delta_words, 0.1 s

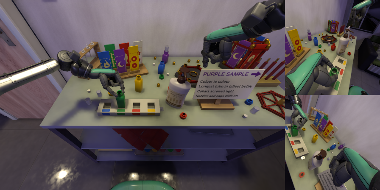R 221 226 340, 1 100 -1, -49 2 87, 0, tips 21 44 80, 17 48 125, 6 43 74, -10 40 66, -22 39 60. L -99 359 332, 49 71 -51, -72 1 -69, 9, tips 15 -30 124, 15 -62 126, 7 -45 63, -10 -43 56, -22 -42 51. Base. Head 0 40. Camera 1277, 0 75 66, 100 0 0

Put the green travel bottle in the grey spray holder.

R right 0t500500500i500500500m500500500r500500500l500500500 L up 1 open 1t500501500i500499500m500500501r500500500l500500500
